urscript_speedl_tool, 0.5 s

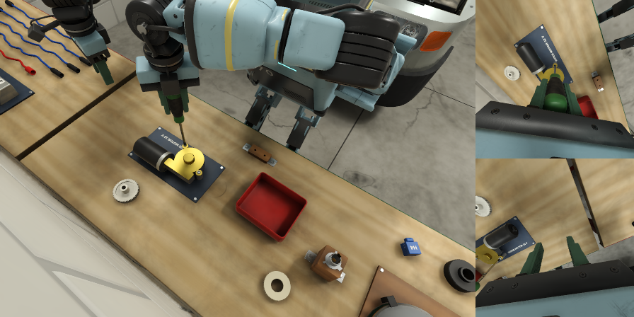R -330 470 544, -1 100 0, -64 -1 77, 46. L -123 444 412, -1 100 0, 98 1 21, 29. Base. Camera 1494, 3 85 53, 100 -3 0

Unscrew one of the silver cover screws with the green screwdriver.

speedl(in_tool([0.000, 0.000, 0.000, 0.00, 0.00, 0.00]), a=5) # right
rq_move(147) # right
speedl(in_tool([0.000, 0.001, 0.000, 0.00, 0.00, -0.20]), a=5) # left
rq_move(254) # left
set_base([0.000, 0.000, 0.000])
